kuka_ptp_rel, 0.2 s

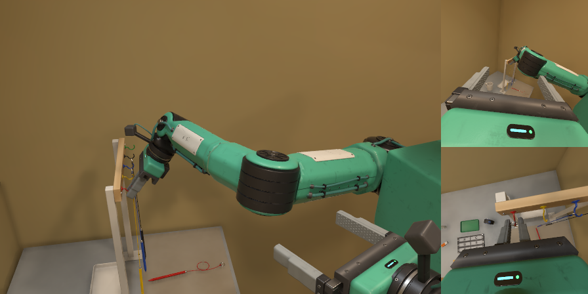R joints 107 -21 100 105 112 73 -78, 636 -508 1300, 58 -11 -81, -19 -98 0, 16. L joints 58 29 -16 129 -93 65 7, 466 65 1542, 28 -96 -7, -96 -28 -1, 110. Torso joints 844. Camera 731 417 1895, -31 -83 -46, -94 35 0

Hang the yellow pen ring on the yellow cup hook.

R: PTP_REL {A1 0.01, A2 1.19, A3 -1.83, A4 -4.97, A5 -9.70, A6 3.07, A7 6.41}
R: GRIP(9.6)
